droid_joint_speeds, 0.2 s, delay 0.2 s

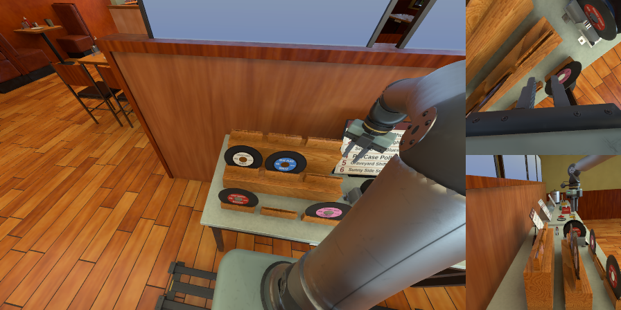R joints 11 8 -17 104 2 68 10, 433 -194 317, 0 -1 -100, -62 -78 0, 24. Torso joints 457. Base. Camera 11 162 727, 66 10 -74, 15 -99 0

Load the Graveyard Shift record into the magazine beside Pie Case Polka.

[-0.37, -0.14, 0.22, 0.10, -0.08, 0.02, 1.28, 0.78, 0.000, 0.000, 0.000, 0.00]
